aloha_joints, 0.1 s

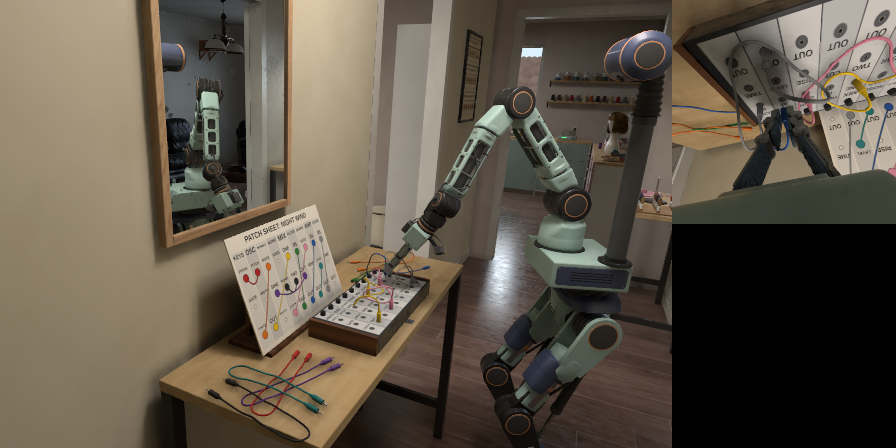R joints -10 31 9 121 -91 26 123, 564 61 903, 52 -22 -82, 37 93 -1, 11. Torso joints 360. Base. Camera 622 1502 1450, 8 -96 -28, -99 -9 3
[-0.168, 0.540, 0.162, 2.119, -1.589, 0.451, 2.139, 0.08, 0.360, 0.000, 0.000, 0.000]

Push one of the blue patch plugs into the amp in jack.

[-0.168, 0.540, 0.162, 2.119, -1.589, 0.452, 2.138, 0.00, 0.360, 0.000, 0.000, 0.000]
